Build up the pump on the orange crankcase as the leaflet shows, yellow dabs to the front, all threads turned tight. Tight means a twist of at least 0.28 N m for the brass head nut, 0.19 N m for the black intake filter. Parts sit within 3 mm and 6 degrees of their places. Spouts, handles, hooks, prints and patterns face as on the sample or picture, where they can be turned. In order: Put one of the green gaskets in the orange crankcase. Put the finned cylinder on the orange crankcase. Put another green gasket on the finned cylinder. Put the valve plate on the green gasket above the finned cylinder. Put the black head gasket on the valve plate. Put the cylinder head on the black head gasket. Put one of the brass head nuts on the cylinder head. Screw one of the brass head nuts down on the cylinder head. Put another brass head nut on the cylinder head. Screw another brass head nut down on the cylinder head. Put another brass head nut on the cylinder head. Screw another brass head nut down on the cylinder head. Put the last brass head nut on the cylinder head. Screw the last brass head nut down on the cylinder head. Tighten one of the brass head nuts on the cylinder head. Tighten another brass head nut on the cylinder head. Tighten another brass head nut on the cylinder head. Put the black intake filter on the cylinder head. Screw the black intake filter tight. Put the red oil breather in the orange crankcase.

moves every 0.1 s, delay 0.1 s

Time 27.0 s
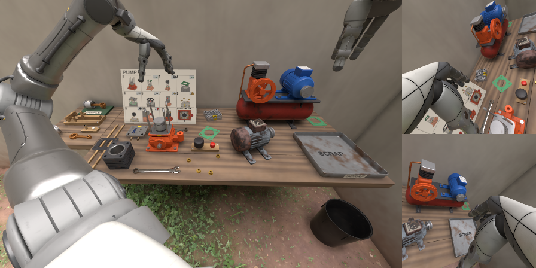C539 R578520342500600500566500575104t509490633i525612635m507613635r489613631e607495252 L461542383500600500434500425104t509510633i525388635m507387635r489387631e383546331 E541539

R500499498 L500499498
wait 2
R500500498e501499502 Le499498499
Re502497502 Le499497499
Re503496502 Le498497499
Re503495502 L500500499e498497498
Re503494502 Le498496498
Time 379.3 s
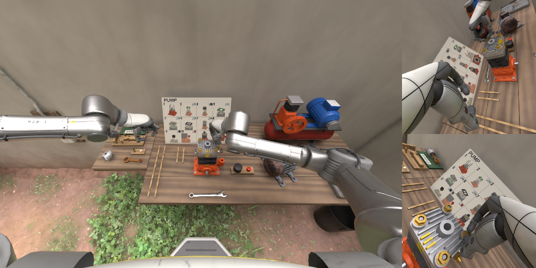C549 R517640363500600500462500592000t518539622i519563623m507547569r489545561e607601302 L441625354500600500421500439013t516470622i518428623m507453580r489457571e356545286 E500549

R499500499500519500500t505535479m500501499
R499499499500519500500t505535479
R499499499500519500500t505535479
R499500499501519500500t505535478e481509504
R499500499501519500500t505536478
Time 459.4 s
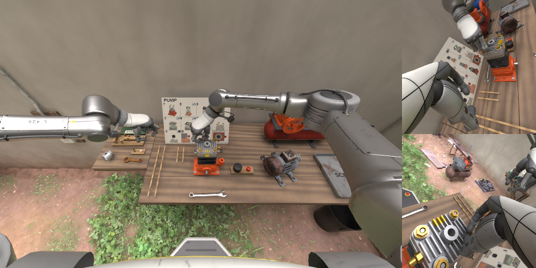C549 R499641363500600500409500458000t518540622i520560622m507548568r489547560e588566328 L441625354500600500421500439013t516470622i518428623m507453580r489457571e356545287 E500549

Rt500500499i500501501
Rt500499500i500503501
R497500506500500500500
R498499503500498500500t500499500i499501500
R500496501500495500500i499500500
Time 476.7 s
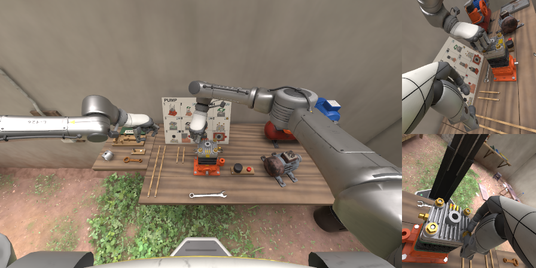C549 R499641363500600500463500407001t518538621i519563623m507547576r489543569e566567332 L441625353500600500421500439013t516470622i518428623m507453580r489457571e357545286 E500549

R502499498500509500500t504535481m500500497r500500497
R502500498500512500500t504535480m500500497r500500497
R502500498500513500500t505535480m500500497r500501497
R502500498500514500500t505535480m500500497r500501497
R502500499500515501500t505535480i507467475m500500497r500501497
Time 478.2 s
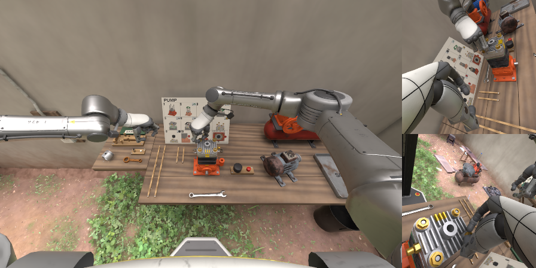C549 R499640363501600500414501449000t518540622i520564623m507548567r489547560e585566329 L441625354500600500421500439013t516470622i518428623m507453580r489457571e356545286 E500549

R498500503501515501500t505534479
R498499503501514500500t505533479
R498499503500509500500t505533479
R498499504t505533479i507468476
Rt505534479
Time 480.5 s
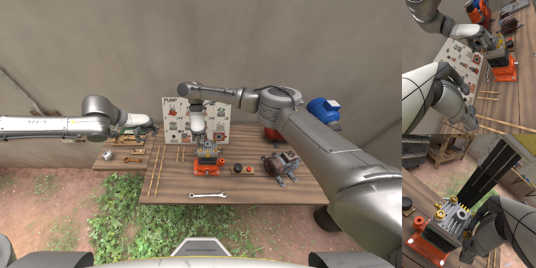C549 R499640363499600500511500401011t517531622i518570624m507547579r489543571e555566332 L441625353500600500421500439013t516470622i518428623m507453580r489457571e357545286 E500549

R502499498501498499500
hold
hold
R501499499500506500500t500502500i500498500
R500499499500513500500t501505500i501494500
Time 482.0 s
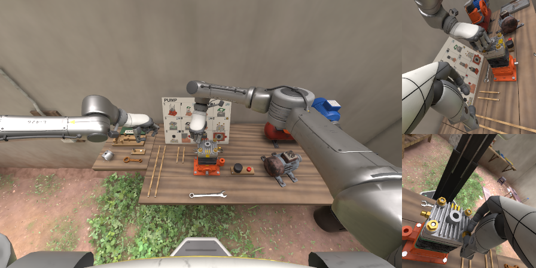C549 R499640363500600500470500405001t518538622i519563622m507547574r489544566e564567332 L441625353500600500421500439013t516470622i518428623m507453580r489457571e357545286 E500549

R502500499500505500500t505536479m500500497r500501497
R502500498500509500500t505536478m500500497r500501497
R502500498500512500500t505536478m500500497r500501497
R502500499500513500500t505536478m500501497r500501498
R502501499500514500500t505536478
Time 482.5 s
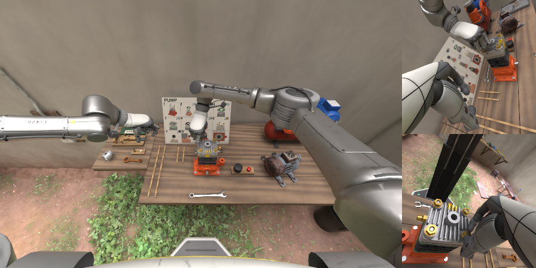C549 R499640363501600500457500410000t518539623i520563623m507547570r489545562e567567332 L441625353500600500421500439013t516470622i518428623m507453580r489457571e357545286 E500549

R502501499500514501500t505535478r500502499
R502501499500514501500t505535478m500501499
R502501499500514500500t505535478e512500498
R501501499500515500500t505535478
R501501499500515500500t505535478i507467475
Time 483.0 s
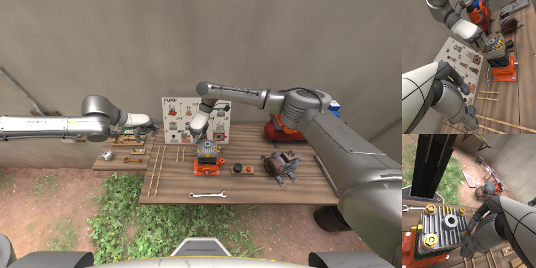C549 R499640363501600500438500422002t518539623i520564623m507549568r489547560e574567331 L441625353500600500421500439013t516470622i518428623m507453580r489457571e357545286 E500549

R501501499500515501500t505536478
R501501499501515501500t505536478
R500501499501515500500t505536477
R500501500500514500500t505536477e511498497
R500501500500514500500t505536477
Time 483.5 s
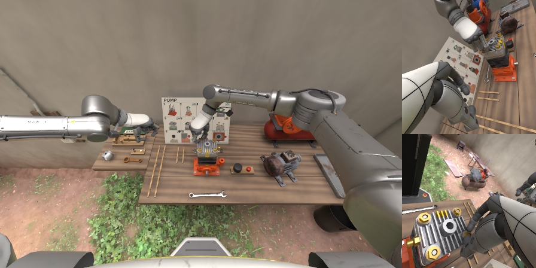C549 R499640363501600500420501439002t518538623i520564623m507549567r489547560e582567330 L441625354500600500421500439013t516470622i518428623m507453580r489457571e356545286 E500549

R500501501500515501500t505536477
R500501501500515501500t505536477
R498501502501513501500t505535478i507467476
R498500503501508500500t505534478
Rt505534478
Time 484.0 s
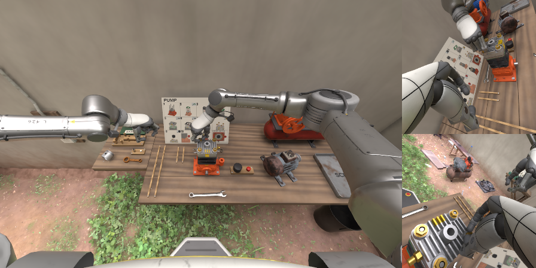C549 R499640363500600500409500459000t518540622i520563623m507549567r489547560e588566328 L441625354500600500421500439013t516470622i518428623m507453580r489457571e356545287 E500549

Rt505534478i507468477
Rt505534479i507468476
Rt503527486i504475484
Rt501510496i501492496
Rt500500499i500503501
Rt500499500
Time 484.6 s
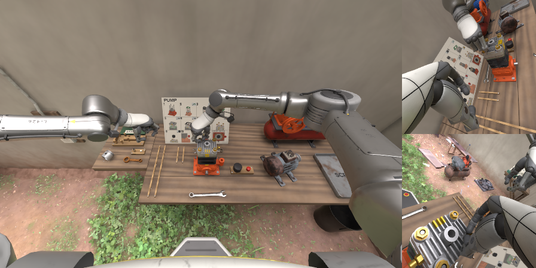C549 R499640363501600500408500460000t518540623i521559622m507549567r489547560e589565329 L441625354500600500421500439013t516470622i518428623m507453580r489457571e356545287 E500549

R498500506501499500500t500499500i499504501
R499499503500496500500t500499500
R500497500500491500500t499498500i499502499
R501498498501479500500t499493499i499505499m500499504r500499503e479502506
R501499498501470500500t499493499i498506499m500498507r500497506
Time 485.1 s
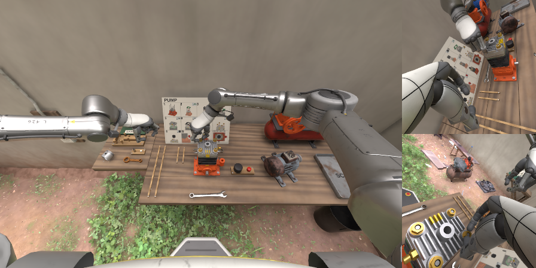C549 R499640363500600500411500455005t517537623i520566623m507549567r489547560e587566328 L441625353500600500421500439013t516470622i518428623m507453580r489457571e357544286 E500549

R500499499500477500500t499496500i498505501m500498508r500497507
Ri499501501m500499507r500498507
Rt500501500i500498501m500500505
Rt500501500i500498500m500500504r500500503
hold
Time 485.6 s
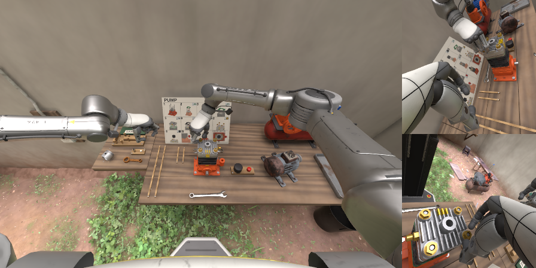C549 R499640363500600500427500432012t516531622i518571624m507547578r489543570e580566330 L441625353500600500421500439013t516470622i518428623m507453580r489457571e357544285 E500549

Rr500500501
R500500499500496500500t500503500i500497500
R500500498500489500500t501505500i501495500
R500499498500483500500t501505500
R501499499500481500500t501505500i501495500
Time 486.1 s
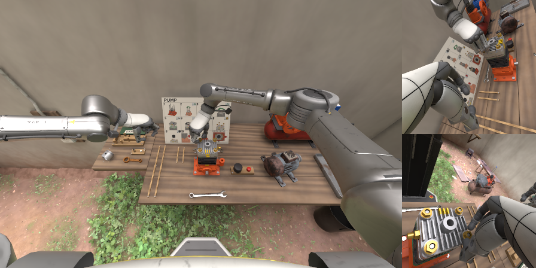C549 R499640363500600500431500427007t517534622i518568624m507546580r489543571e577567330 L441625353500600500421500439013t516470622i518428623m507453580r489457571e357544286 E500549

R501499499500481500500t500502500i500495500e475499504
R501500498500481500500i500499500
R500500499500482500500t501514495i502487493m500501499r500500499
R500500499500482499500t503527487i505475483m500500497r500500497
R501499499500485499500t505536479i508468475m500500496
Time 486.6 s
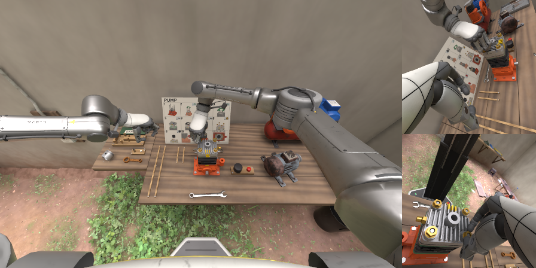C549 R499640363500600500459500409001t518538622i519564624m507547580r489543571e567567332 L441625353500600500421500439013t516470622i518428623m507453580r489457571e357545286 E500549

Rt505535480r500500497
R500500498t505536479i508467475m500500497r500500497
R500500498501501500500t505536479m500500497r500500497
R500500498500503500500t505536479m500500497r500500497
R500500498500507500500t505536479m500500497r500501497
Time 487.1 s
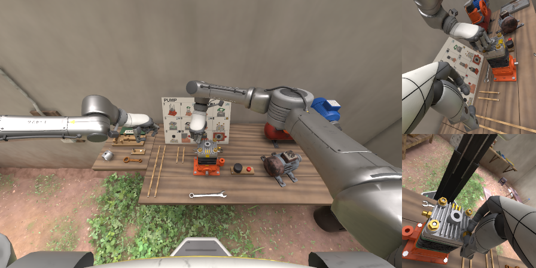C549 R499640363501600500471500404000t518539622i519564623m507547574r489543566e563567332 L441625353500600500421500439013t516470622i518428623m507453580r489457571e357544286 E500549

R500500498500511500500t505536479m500500497r500501497
R501500498500513501500t505536479m500500497r500501497e511500499
R501500498500514501500t505536479m500500497r500501498
R501500498500514500500t505536478m500501498
R501500498500515500500t504536478r500502499
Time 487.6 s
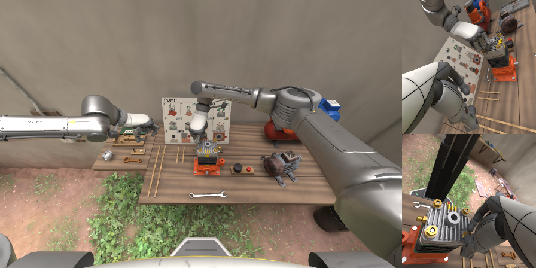C549 R499640363500600500455500411000t518539622i519564623m507547570r489545561e568567332 L441625353500600500421500439013t516470622i518428623m507453580r489457571e357544286 E500549

R501500499500515501500t504536478m500502499
R501500499500515501500t505536478i507467475
R501501499500515500500t505536478
R500501499500516500500t505536479
R500501499500516501500t505536479e513499498
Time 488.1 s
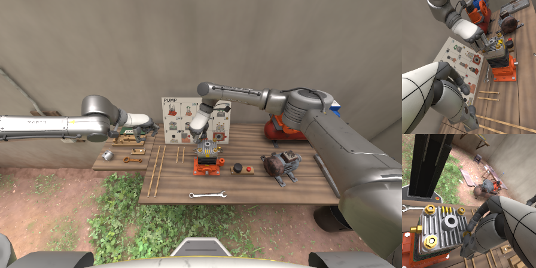C549 R499640363501600500436501424002t518539622i520564623m507549568r489547560e575567331 L441625353500600500421500439013t516470622i518428623m507453580r489457571e356545286 E500549

R500501499500515501500t505536478
R500501499500515500500t505536478
R500501499500516500500t505536478
R500501500500516501500t505537478
R500501500500515501500t505537477
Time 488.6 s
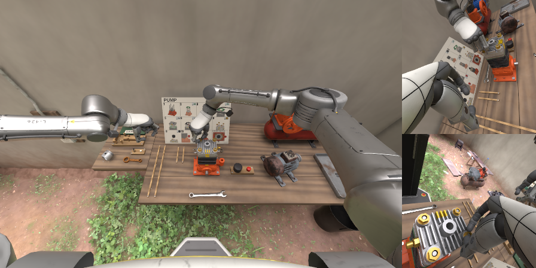C549 R499640363501600500419501441002t518538623i520564623m507549568r489547560e583566330 L441625354500600500421500439013t516470622i518428623m507453580r489457571e356544286 E500549

R499501501500515501500t505537477
R498500502500512501500t505535478
R498500503500507500500t505535478i507468476
Rt505535478
Rt505535478
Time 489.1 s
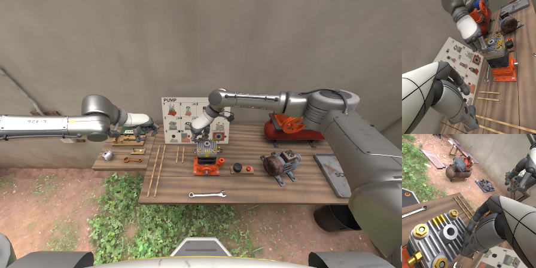C549 R499640363500600500409500459000t518540623i520563623m507549568r489547560e588565328 L441625354500600500421500439013t516470622i518428623m507453580r489457571e356544287 E500549

R498499503t505535478
Rt502519491i503482490
Rt500499500i500499500
Ri500501500
R498499504501500501500i501502500
R499499503501498500500t500499500i500502500
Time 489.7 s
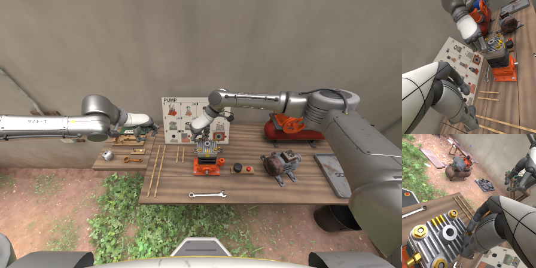C549 R499640363501600500409500459002t518538623i519564623m507549568r489547560e588565328 L441625354500600500421500439013t516470622i518428623m507453580r489457571e356544287 E500549

R500498500500495500500i500501500
R500497499500486500500t499496499i499504500m500500501
R500498499500474500500t499493499i499506500m500499505r500498505e470503508
R500499499500473500500t499493499i498506500m500499506r500497507
R500499499500484500500t500497500i499502501m500500506r500497507
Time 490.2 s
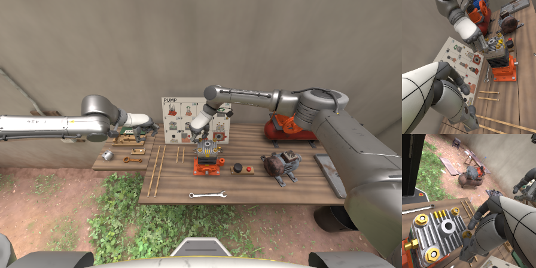C549 R498640363500600500422500437011t517532622i519570623m507548571r489545563e583566329 L441625353500600500421500439013t516470622i518428623m507453580r489457571e356544286 E500549

R502500498t500501500i499499500m500500506r500499506
R502499498i500498500m499499505
Rm499499504
Rr500500501
R501499499500499500500t500501500i500499500m500500502r500500501
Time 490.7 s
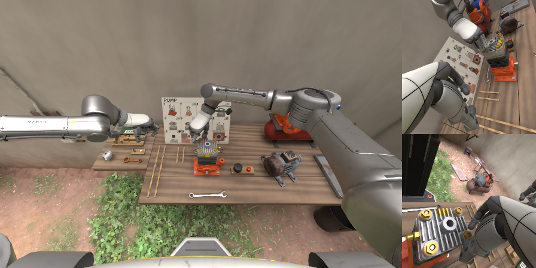C549 R499640363500600500428500431011t517532622i518571623m506547579r489544571e579566330 L441625353500600500421500439013t516470622i518428623m507453580r489457571e356544286 E500549

R501499499500493500500t501504500i501496500
R501500499500486500500
R500500499500483500500t501504500i501495500
R500499498500482500500t501504500i500496500
R500499499500483500500t501504500i500496500
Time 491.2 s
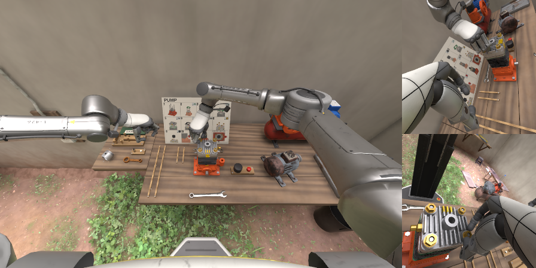C549 R499640363500600500442500418005t517536622i519566624m507547580r489544571e574567331 L441625353500600500421500439013t516470622i518428623m507453580r489457571e357544286 E500549

R501499498500483500500t500499500i500495500e476498504
R501499498500482499500t501506498i501494497
R501499499500483499500t502520492i504481489m500500497r500500497
R500500499500490500500t504533483i507471479
Rt505536480i508469477m500500496r500500497
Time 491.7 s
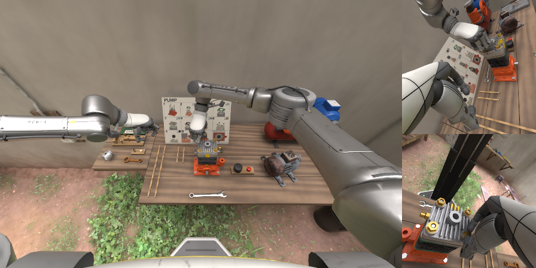C549 R499640363500600500469500405001t518538622i519563623m507547579r489544570e565567332 L441625353500600500421500439013t516470622i518428623m507453580r489457571e357544286 E500549

R501500498501500500500t505536479i508468476m500500497r500500497
R501500498501501500500t505536479m500500497r500500497
R501500498500505500500t505536479m500500497r500500497
R501500498500509500500t505536479m500500497r500500497
R501500498500512500500t505536479m500500497r500501497
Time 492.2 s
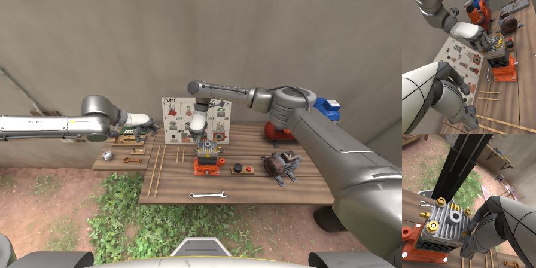C549 R499640363500600500466500406001t518539622i519563623m507547574r489544565e565567332 L441625353500600500421500439013t516470622i518428623m507453580r489457571e357544286 E500549

R501500498500514500500t505536479m500500497r500501497
R501500499500515500500t505536479m500500497
R501500499500514500500t505536479m500501497r500501498
R501500499500514501500t505536479e512500498
R501500499500515501500t505536479m500501498r500501499
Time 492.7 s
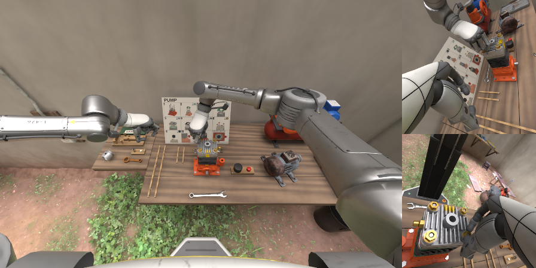C549 R498640363501600500446501416001t518538622i520563623m507548569r489545561e571567331 L441625353500600500421500439013t516470622i518428623m507453580r489457571e357544286 E500549

R501501499500516501500t505536478r499501499
R502501498500515500500t505536478
R502501498500515500500t505536478
R502501498500515500500t505536478
R502501498500516501500t505537478e514499497
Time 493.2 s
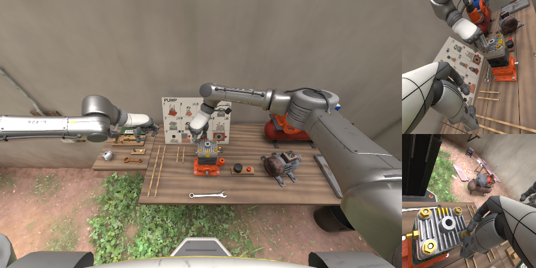C549 R498640363501600501427501431002t518538623i519563623m507548567r488546560e578567330 L441625353500600500421500439013t516470622i518428623m507453580r489457571e357545286 E500549

R503501497500516501500t505537478
R503501497499515500500t505537477
R503502496499514500500t505537477
R503502496500515500500t505537477
R503502495500514500500t505536477
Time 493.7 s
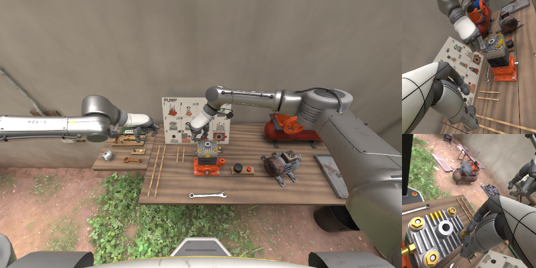C549 R498640364500600500413500451001t518538623i519563623m507548567r488546560e585565328 L441625353500600500421500439013t516470622i518428623m507453580r489457571e357545285 E500549

R503502495500509500500t505536477
Rt505536477i508468477
Rt505536477
Rt505536477
Rt503528484i505475484
Rt501510496i502490496
Rt500499500i500501500
hold
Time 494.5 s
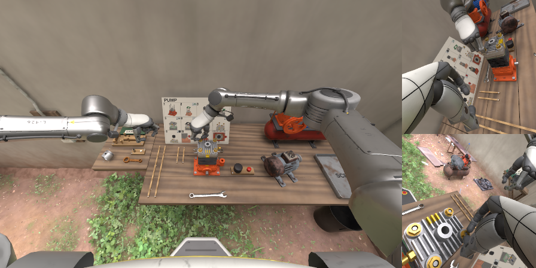C549 R498640364500600501408501460001t518539623i519563623m507548567r488546560e589565327 L441625353500600500421500439013t516470622i518428623m507453580r489457571e357544285 E500549

R503502495499499500500t500499500
R502500498500496500500t500499500i500501500
R501498500500492500500t500497500i500503500
R500499500500480500500t499493499i499506500m500499504r500499503
R500500499500471500500t499495499i499507500m500499506r500499506e468504508
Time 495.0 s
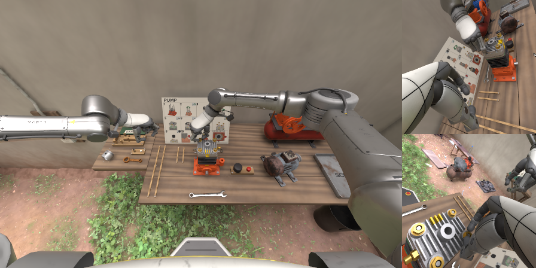C549 R499640363500600500411501455005t517536623i519566623m507548567r488546560e587565328 L441625353500600500421500439013t516470622i518428623m507453580r489457571e356545286 E500549

R500499498500477500500i499503501m500500508
R500498498500490500500i500499501m500500507r501499506
R502499498m500500506r501499505
Rm500500502r501498505
Rm500500502r500499503
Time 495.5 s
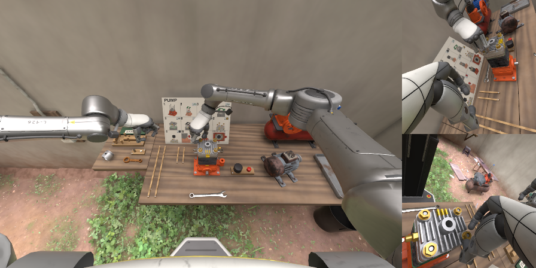C549 R499640363500600500427500432011t517531622i518570624m507547578r489544568e580566330 L441626353500600500421500439013t516470622i518428623m507453580r489457571e357545286 E500549

Rm500500502
R500500500
hold
hold
hold
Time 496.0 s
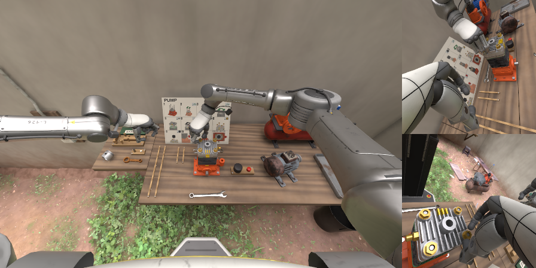C549 R499641363500600500427500432011t517531622i518570624m507547580r489543571e579566330 L441626353500600500421500439013t516470622i518428623m507453580r489457571e357545286 E500549

R501499498500492500500t500501501i500498500
R501500498500485500500t501504501i501495500
R500499499500482500500i501495500
R500499499500482500500t501506500i501495500
R501499499500481500500t501506500i500495500
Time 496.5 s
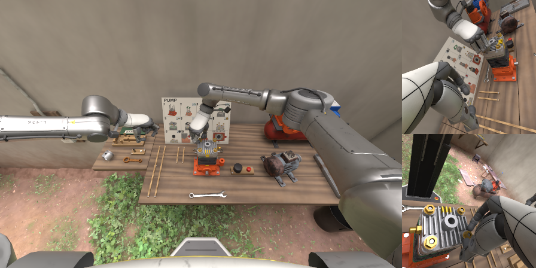C549 R498641363500600500439500421006t517534623i519566624m507547580r489543571e574567331 L441626353500600500421500439013t516470622i518428623m507453580r489457571e357545286 E500549

R501499498500481499500t501506500i500499500
R501499498500482499500t501514495i502486493m500500498r500500499e475497503
R501500498500483500500t503527486i506474482m500500496r500500497
R500500498500489500500t505536478i508466473
Rt505536478i508467474m500500497r500500497
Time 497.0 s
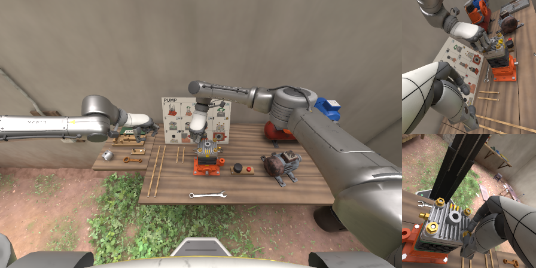C549 R499641363500600500467500405001t518538623i519563624m507547578r489543570e564566332 L441625353500600500421500439013t516470622i518428623m507453580r489457571e357544286 E500549

Rt505537478i508466474m500500497r500500497
R500499498500502500500t505536478m500500497r500500497
R500499498500505500500t504536478m500500497r500500497
R501499498500509500500t505536478m500500497r500501497
R501499498500512500500t505536478m500500497r500501497
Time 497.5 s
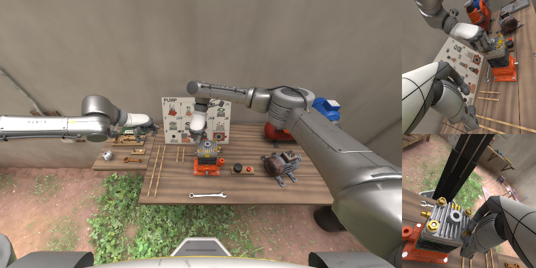C549 R498641363500600500467500405000t518539622i519564623m507547573r489543565e564567332 L441625353500600500421500439013t516470622i518428623m507453580r489457571e357544286 E500549

R501499498500513500500t505536478m500500497r500501497
R501499498500513501500t505536478m500500497
R501499498500514501500t504536478m500501498r500501498
R501499498500514500500t504536479
R501499498500514500500t505536479m500501499r500502499e511498499
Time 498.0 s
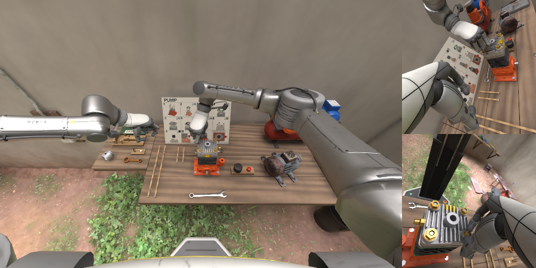C549 R498640363500600500448500415001t518539622i520564624m507548569r489545561e571567331 L441625353500600500421500439013t516470622i518428623m507453580r489457571e357544285 E500549

R501500499501515500500t505536478
R501500499501515501500t505536478
R500500499500515501500t505537478
R500500499500515500500t505536478i507465473
R500500499500515500500t505537478
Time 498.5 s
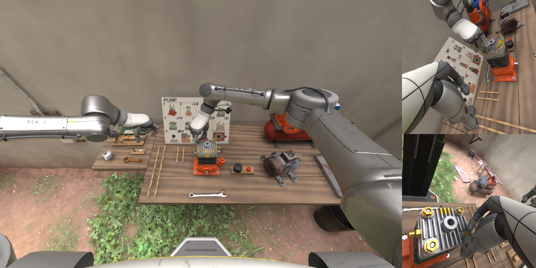C549 R499640363500600500429500429002t518538623i520564624m507549568r489547560e578566330 L441625353500600500421500439013t516470622i518428623m507453580r489457571e356544286 E500549

R500500499500515500500t505536478
R499500500500515501500t505537478
R499500500500515501500t505537478
R499500500501515501500t505537477e510496498
R499500501501514500500t505536477
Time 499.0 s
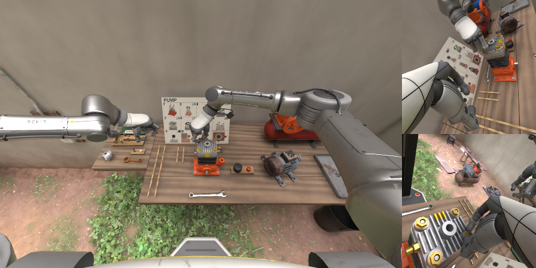C549 R499640363500600500414500448001t518539623i520564624m507549568r489547560e585566329 L441625354500600500421500439013t516470622i518428623m507453580r489457571e356544286 E500549

R498499503501509500500t505535478i507466474
Rt505535478
Rt505535478
Rt505535478i507467475
Rt503528485i504473483
Rt501510496i501490495
Rt500499500i500501500
hold
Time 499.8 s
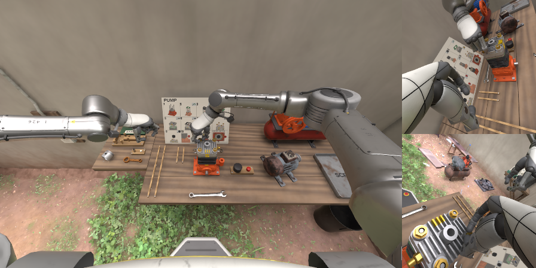C549 R499641363501600500408500460000t518540623i520562623m507549568r489547560e588565328 L441625354500600500421500439013t516470622i518428623m507453580r489457571e356545287 E500549

R498499504500499500500t500499500i500502500
R499498501500496500500i500501500
R500497500500491500500t500498500i500502500
R501497499501479500500t499494499i498506499m500499504r500499503
R501499499500470500500t499494499i498507500m500499506r500497506
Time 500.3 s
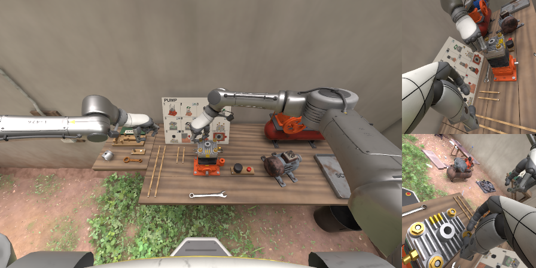C549 R499640363500600500411500455005t517536623i520566624m507549568r489547560e587565328 L441625353500600500421500439013t516470622i518428623m507453580r489457571e357545286 E500549

R500500499500477500500i498504500m500500506r500497507
R500499499500490500500t500499500i499500501m500500507r500498507
Rt500501500i500498500m500500506
R502499498m500499505r500500503
Rm500500502
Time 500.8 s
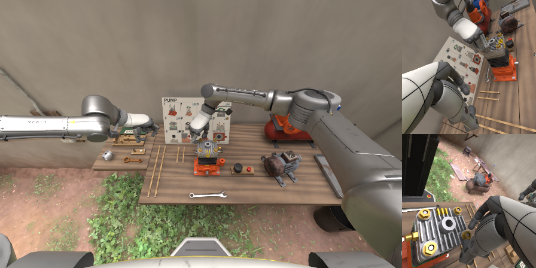C549 R499640363500600500427500431012t516531622i518571624m507547577r489543570e580567330 L441625353500600500421500439013t516470622i518428623m507453580r489457571e357544286 E500549

Rm500500501r500500501
R500499499500496500500t500503500i500497500
R501499499500489500500t501505500i500495500
R501499499500484500500t501505500e479499504
R501500499500482500500t501505500i501495500
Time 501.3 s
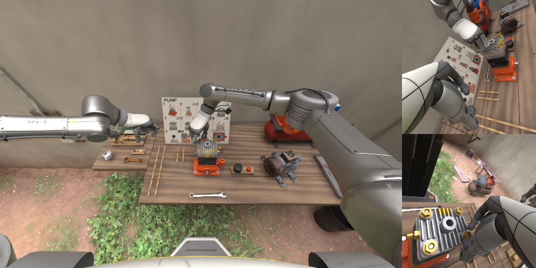C549 R498640363500600500432500427008t517534622i518568624m507547580r489543571e577567330 L441625353500600500421500439013t516470622i518428623m507453580r489457571e357545286 E500549

R500499499500482500500t501505500i501495500
R500499498500482499500t500501500i500499500
R501499499500482499500t501514494i502487493m500500499r500500499
R501500499500483500500t503527486i505475483m500500496r500500497
R501500498500487500500t505536480i508468475
